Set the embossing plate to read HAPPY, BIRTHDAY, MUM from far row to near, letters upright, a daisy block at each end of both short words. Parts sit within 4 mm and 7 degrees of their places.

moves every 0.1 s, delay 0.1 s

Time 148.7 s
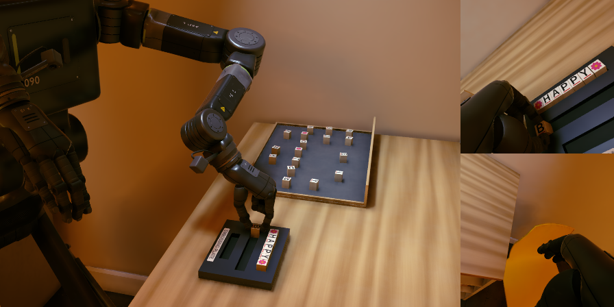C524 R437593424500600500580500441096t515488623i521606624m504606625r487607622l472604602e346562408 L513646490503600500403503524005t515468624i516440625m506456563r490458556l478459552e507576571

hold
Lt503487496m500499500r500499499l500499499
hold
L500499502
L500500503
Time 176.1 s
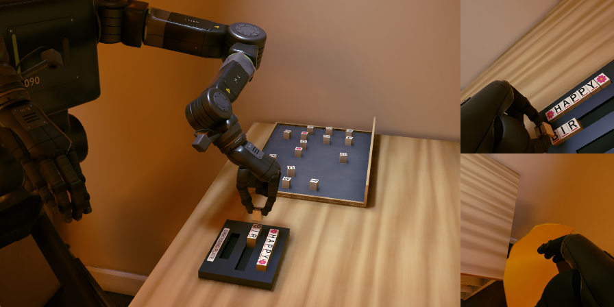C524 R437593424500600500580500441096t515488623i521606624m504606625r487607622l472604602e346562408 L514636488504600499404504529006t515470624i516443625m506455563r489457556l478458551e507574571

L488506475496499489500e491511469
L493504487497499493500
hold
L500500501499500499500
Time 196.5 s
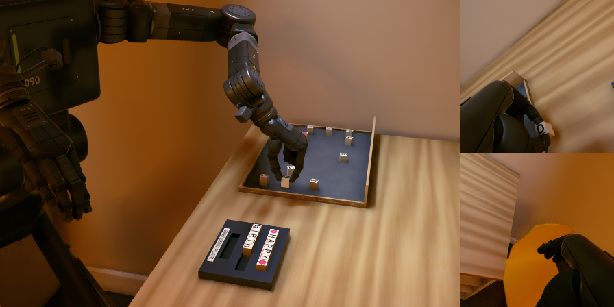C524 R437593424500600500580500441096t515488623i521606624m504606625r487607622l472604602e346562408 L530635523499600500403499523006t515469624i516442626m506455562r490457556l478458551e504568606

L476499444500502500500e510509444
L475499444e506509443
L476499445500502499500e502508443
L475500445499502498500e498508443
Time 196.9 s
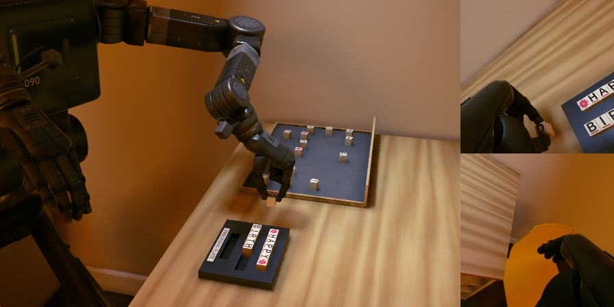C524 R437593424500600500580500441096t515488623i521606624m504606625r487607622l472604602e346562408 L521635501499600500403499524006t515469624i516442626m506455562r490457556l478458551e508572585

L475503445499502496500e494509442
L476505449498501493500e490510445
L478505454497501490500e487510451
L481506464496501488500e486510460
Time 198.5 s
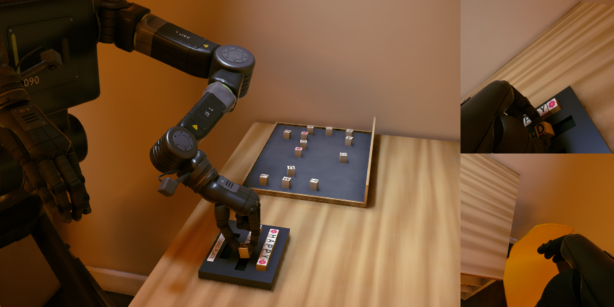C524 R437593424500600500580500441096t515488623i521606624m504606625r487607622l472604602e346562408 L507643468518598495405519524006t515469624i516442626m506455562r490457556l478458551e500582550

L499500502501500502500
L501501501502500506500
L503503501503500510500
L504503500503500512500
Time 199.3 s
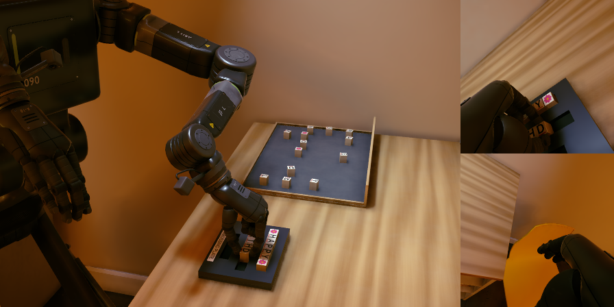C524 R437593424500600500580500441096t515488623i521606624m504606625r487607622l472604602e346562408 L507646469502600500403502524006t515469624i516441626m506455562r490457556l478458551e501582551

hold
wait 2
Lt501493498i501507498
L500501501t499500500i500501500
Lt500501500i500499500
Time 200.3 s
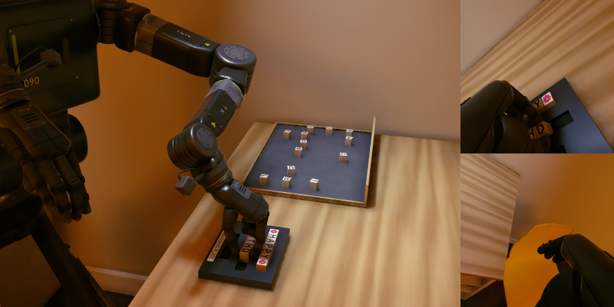C524 R436593424500600500580500441096t515488623i521606624m504606625r487607622l472604602e346562408 L507646469501600500403500524009t515471624i516439626m506455562r490457556l478458551e501581551

L500483503i499487499r500501504
L504480509500501500500t500505500i500491500m500501508r500502507l501502506
L510479518i500498500m500500506l501501503
L516481530500502500500m500500506r500500504l500500503
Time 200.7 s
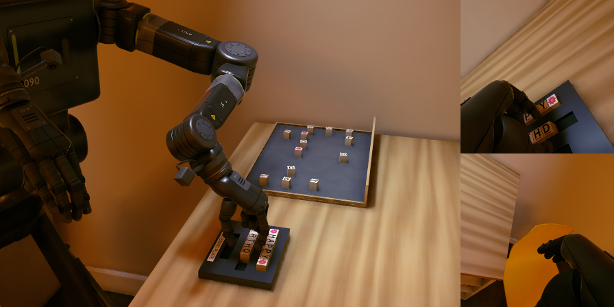C524 R437593424500600500580500441096t515488623i521606624m504606625r487607622l472604602e346562408 L507641470501600501403500524022t515478624i515427625m506456567r490459560l478460554e502579552

L520484539500503500500m500500502r500500502l500500502e513486542
L525490547500503500500m500500502r500500502e512487551
L528495553500503500500m500500502e509489557
L529499556500503501500r500500502l501500501e504492560
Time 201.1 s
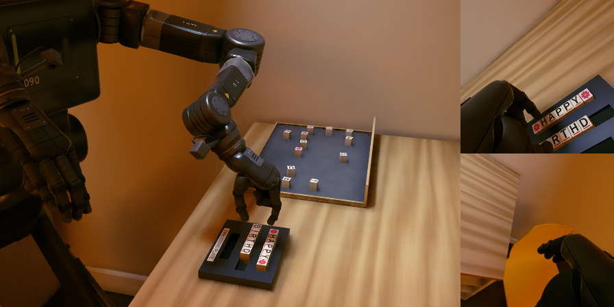C524 R437593424500600500581500441096t515488623i521606624m504606625r487607622l472604602e346562408 L515635483501600500404501528021t515479624i515428626m506457572r490459564l478460558e507574567

L530499555e500491560
L530499556500502500500e496490558
L530500556500503500500l500501501
L530498556500503500500
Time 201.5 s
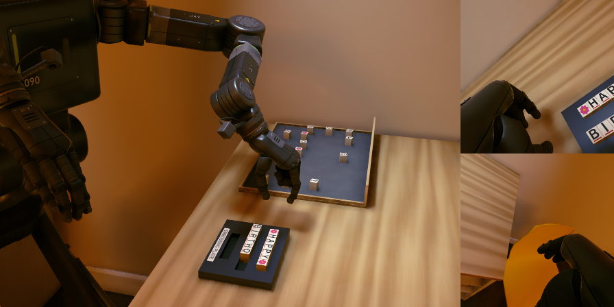C524 R437593424500600500580500441096t515488623i521606624m504606625r487607622l472604602e346562408 L526635504500600500405500531021t515479624i515428626m506457574r490459566l479460559e507571590

L530498556500503500500
L529499555500503500500
L530499556500503500500
L530499555500503500500e480488541
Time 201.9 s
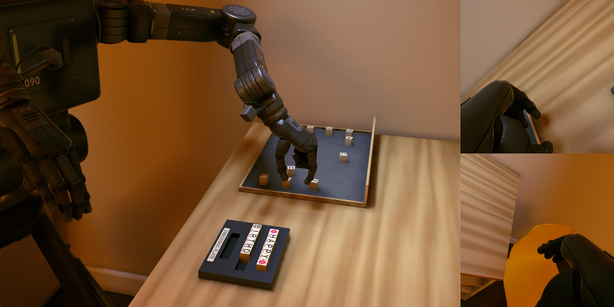C524 R437593424500600500580500441096t515488623i521606624m504606625r487607622l472604602e346562408 L538634526500600500406500535021t515479624i515428626m506457574r490459566l478461560e502568611

L530499555500503500500e480488536
L530499555500502500500e481489531
L530499556500502500500
L529499554500503500500
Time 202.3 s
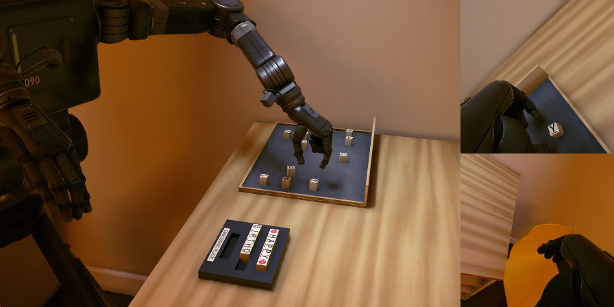C524 R437593424500600500580500441096t515488623i521606624m504606625r487607622l472604602e346562408 L550635547500600501408500538021t515479624i515428626m506457574r490459566l478461560e494563625

L529499555500503500500
L529499554500503500500
L530499555500503500500
L530499554500503499500
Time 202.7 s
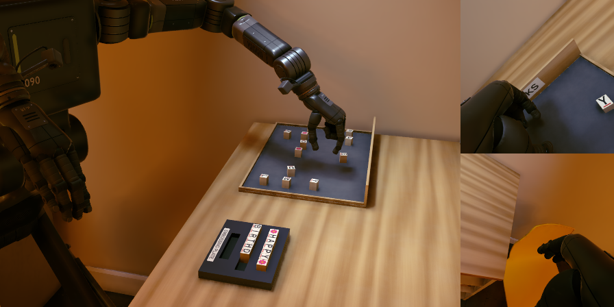C524 R437593425500600500580500441096t515488623i521606624m504606625r487607622l472604602e346562408 L561635569500600500409499542021t515479624i515428626m506457574r490459566l478461560e488561633

L530499555500503499500
L530499554500503500500
L529499553500503500500
L527505550500503500500
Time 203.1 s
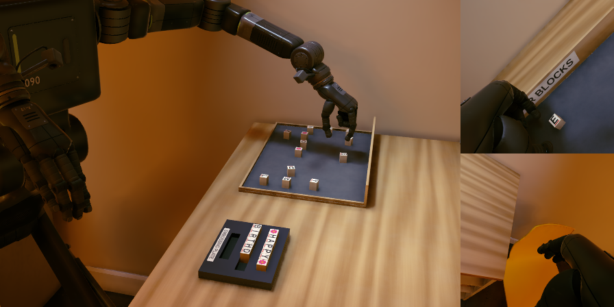C524 R437593425500600500580500441096t515488623i521606624m504606625r487607622l472604602e346562408 L573635590500600500411500545021t515479624i515428626m506457574r490459566l478461560e486561635

L525509545500503499500
L520510537
L514507527501502499500
L507503514
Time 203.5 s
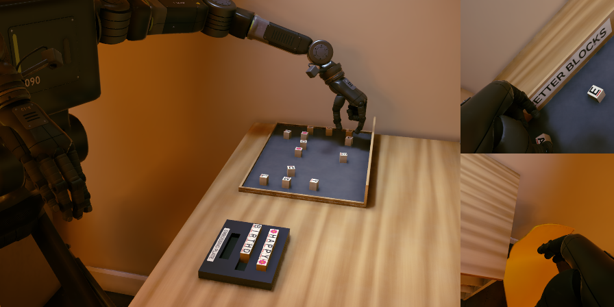C524 R437593425500600500580500441096t515488623i521606624m504606625r487607622l472604602e346562408 L583638608500600499412500548021t515479624i515428626m506457574r490459566l478461560e490565630

Le505499495
hold
hold
L499499499500500500500
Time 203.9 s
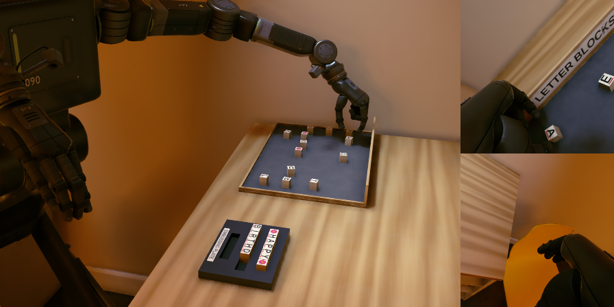C524 R437592425500600500580500441096t515488623i521606624m504606625r487607622l472604602e346562408 L585639612500600500413500549021t515479624i515428626m506457574r490459566l478461560e492566628

hold
L499504500t500494500i500505500
L498513500
L498518500i500506500
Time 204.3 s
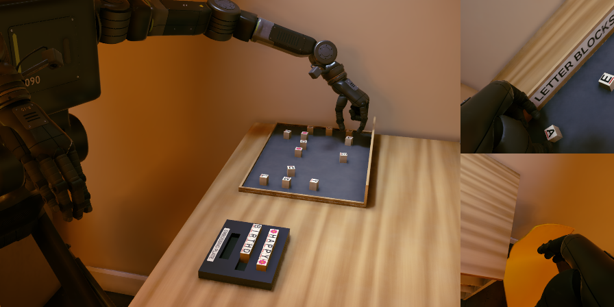C524 R437593425500600500580500441096t515488623i521606624m504606625r487607622l472604602e346562408 L585640612500600500413500549017t515476625i515430626m506457574r490459566l478461560e492566628

L499517499t500495500i500506500
L500511500t500496500i500506500
L499505499500501500500t500495500i500506500
Lt500496500i501506500
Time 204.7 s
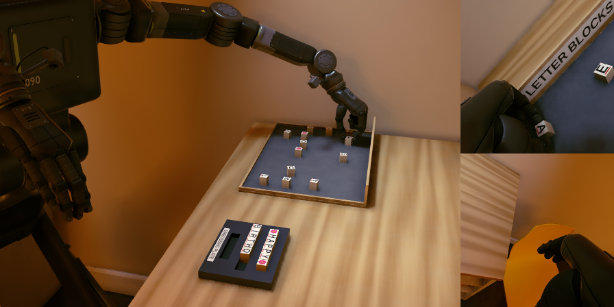C524 R437593425500600500580500441096t515488623i521606624m504606625r487607622l472604602e346562408 L585646612500600500413500549008t515470625i515437626m506457574r490459566l478461560e493569625

Lt500495500i501506500
Lt501495498i501506498r500500499
Lt501490497i501510496m500500497r500500497l501499498
L499498499500497500500t501485495i502514494
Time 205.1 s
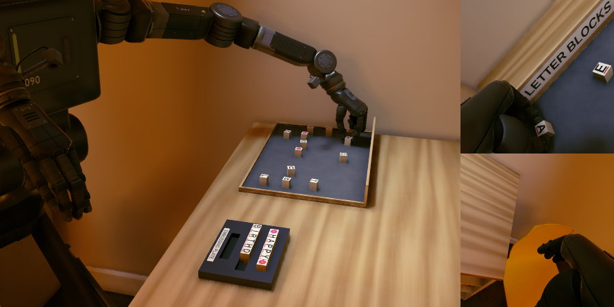C524 R437593425500600500580500441096t515488623i521606624m504606625r487607622l472604602e346562408 L585646612500600500413500550006t515469625i516440626m506457574r490459566l478461560e493570625

L500497499500493500500m500500497r500500497l501499497
L499495499500489500500t501484495i502514495m500500497r500500497
L499495500500485500500t502485495m500500497l501500498
L499496500500482500500m500500497r500500497l500500498
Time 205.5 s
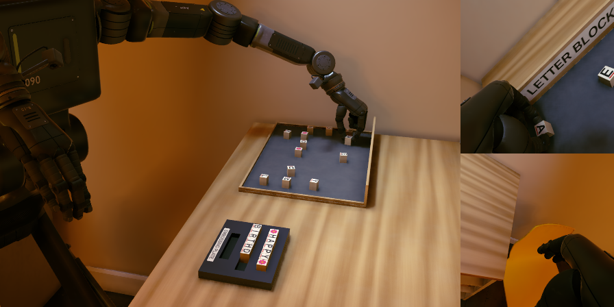C524 R437593425500600500581500441096t515488623i521606624m504606625r487607622l472604602e346562408 L585646612500600500409500541005t515468624i516441625m506456570r490459562l479460556e493568627

L499497500500481500500
L500498499500481500500m500500497r500499497l500500498
L500498499500480500500
L499499498500480500500m500500497r500499497l500499498
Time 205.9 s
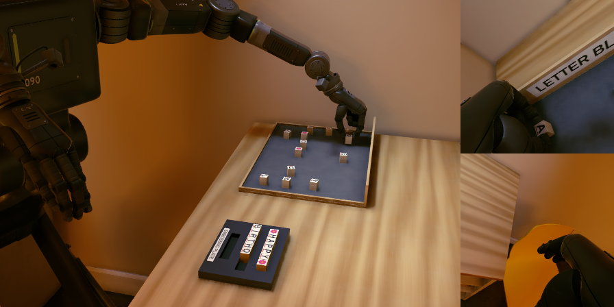C524 R437593425500600500580500441096t515488623i521606624m504606625r487607622l472604602e346562408 L585645612499600500402500517005t515468624i516441625m507456567r490459559l479460554e491565629

L499499499500480500500
L499498500501481500500m500499497r500499498l500499498
L500498499501481500500
L500498499500480500500
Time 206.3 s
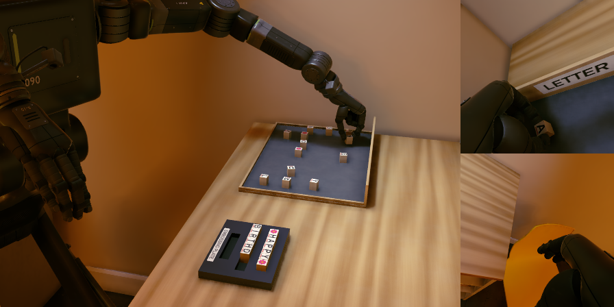C524 R437593425500600500580500441096t515488623i521606624m504606625r487607622l472604602e346562408 L584645612499600500400499491005t515468624i516441625m507456564r490458557l478459552e492563629

L500499499500480499500e506498493
L500498499500480499500
L500498499500481500500
L499498500500481500500
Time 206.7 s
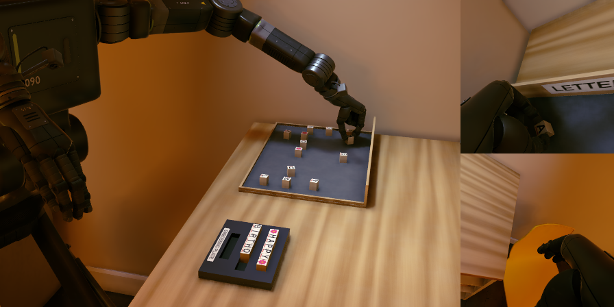C524 R437593425500600500580500441096t515488623i521606624m504606625r487607622l472604602e346562408 L585645612500600500406500466005t515468624i516441625m507455563r490458556l478459551e493563626

L499499500500481500500
L499499499500481500500
L499499499500481500500
L499498499501481500500
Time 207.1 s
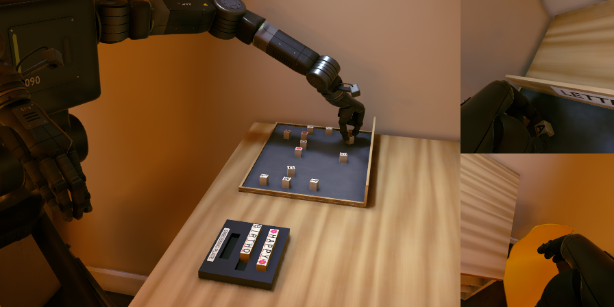C524 R437593425500600500580500441096t515488623i521606624m504606625r487607622l472604602e346562408 L585645612500600499418500443005t515468624i516441625m507455563r490458556l478459551e496564623

L499498499501481500500
L499499499500481500500
L499500500500481500500
L499501499500482500500e511502480
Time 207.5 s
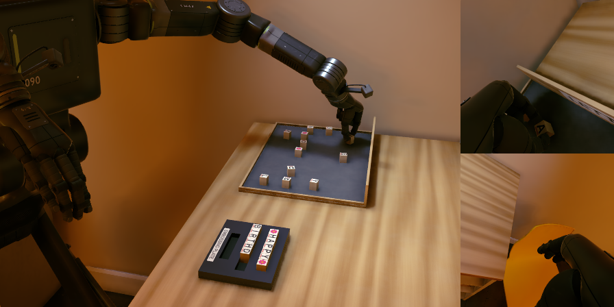C524 R437593425500600500580500441096t515488623i521606624m504606625r487607622l472604602e346562408 L585645612500600500435500424005t515468624i516441625m507455563r490458556l478459551e499565618

L499502499500485501500
L500501500501490500500
L499500500501495500500
L499499500
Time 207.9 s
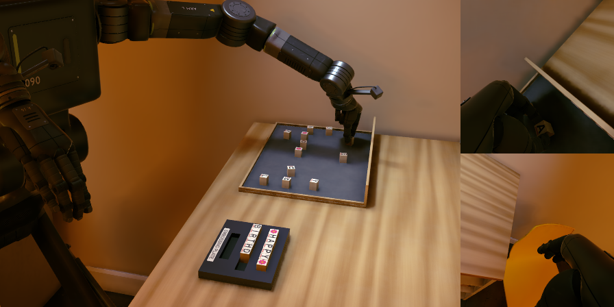C524 R437593424500600500580500441096t515488623i521606624m504606625r487607622l472604602e346562408 L585646612500600500450500414005t515468624i516441625m507455563r490458556l478459551e502566611

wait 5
L499498500
hold
hold
Lt501493498i501507498
L499499500t500501500i500501500
Li500499500
L499498500t500501500i500498500
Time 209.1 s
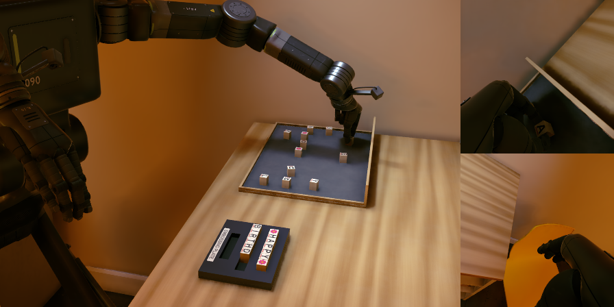C524 R437593425500600500580500441096t515488623i521606624m504606625r487607622l472604602e346562408 L585646612500600500450500413007t515470624i515440626m507455563r490458556l478459551e502566611

L499496500t500501500i500498500
L499493500t500502500i499497500
L499488500t500508500i499491500m500501504r500501502l500500502
L499484499499501500500r500502506l500501503
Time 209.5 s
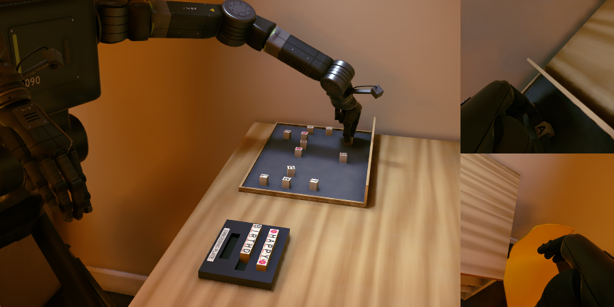C524 R437593425500600500580500441096t515488623i521606624m504606625r487607622l472604602e346562408 L585645612500600501450500413010t515471624i515437626m507455563r490458556l478459551e502566611

L499487499499505500500i500493500m500501508l501503504
L499492500500509500500l501501505
L499496500500515500500r500500502
L499498499500518500500m500500502r500500502l500499503
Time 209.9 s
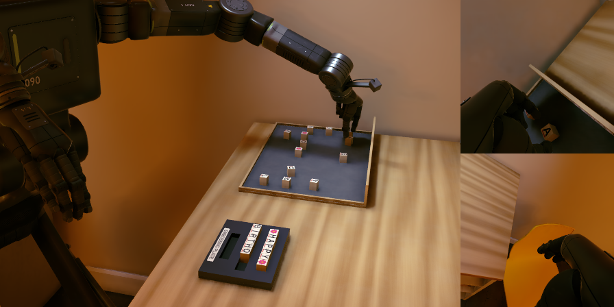C524 R437593425500600500580500441096t515488623i521606624m504606625r487607622l472604602e346562408 L585641612500600500443500418021t514478624i515428626m507457571r490460562l479461557e501563614

L499498500500520500500m499500502r500500502l500500502
L499497500500521500500m499500502r500500502
L499497500500521500500m500500502r500500502
L499497500500521499500
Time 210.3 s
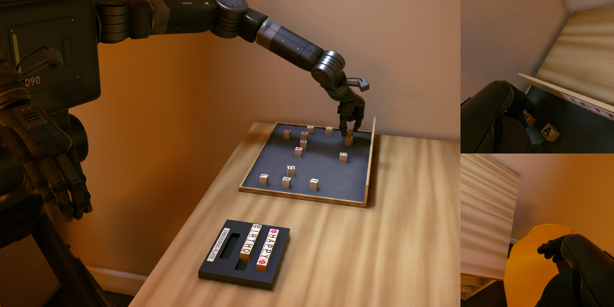C524 R437593425500600500580500441096t515488623i521606624m504606625r487607622l472604602e346562408 L585641612499600500423500436021t514478624i515428626m506457573r490460565l479461559e497562621

L499498500500521499500
L499497500500521500500
L499497499500520500500
L499497499500520500500
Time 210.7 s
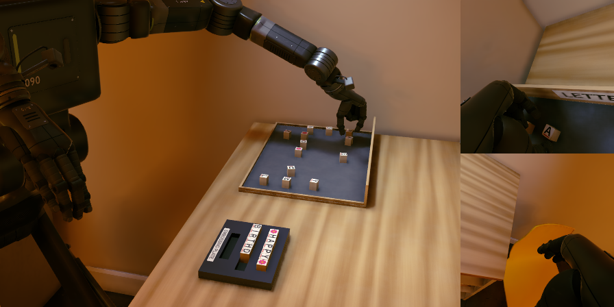C524 R437593425500600500580500441096t515488623i521606624m504606625r487607622l472604602e346562408 L585640612500600501409500460021t514478624i515428626m507457574r490460566l479461559e493562626

L499498499499521500500
L499497500499521500500
L500497500500520500500
L499497500500521500500
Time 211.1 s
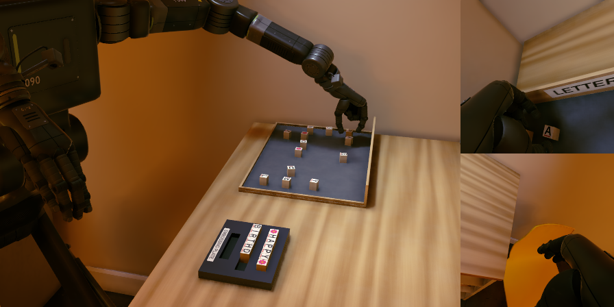C524 R437593425500600500580500441096t515488623i521606624m504606625r487607622l472604602e346562408 L585640612500600500401500486021t514478624i515428626m507457574r490460566l479461559e491562630

L499498499500521500500
L499497500500521500500
L500497499500521500500
L499497500500521500500
